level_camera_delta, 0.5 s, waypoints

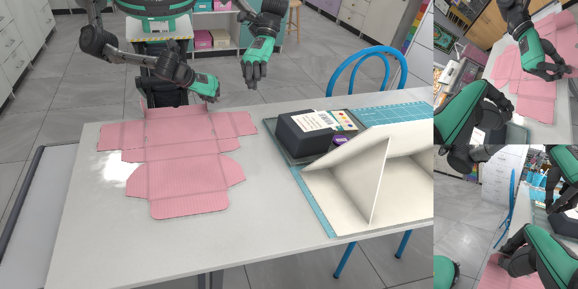R -24 483 804, 3 90 42, 99 -9 13, 0, tips 14 36 124, 24 47 125, 4 49 124, -10 40 61, -21 39 56. L 115 403 743, 12 99 -10, 60 1 80, 0, tips 14 -41 124, 24 -49 125, 6 -50 125, -10 -41 60, -21 -40 55. Base. Camera 1284, 1 65 76, 100 -2 0

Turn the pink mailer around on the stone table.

R527501458500557500500t504524491i497492496m501492496r500500497l500501497 L484509526434502451500t501498499i500502499m500502499r500500500l500501500 B500500500
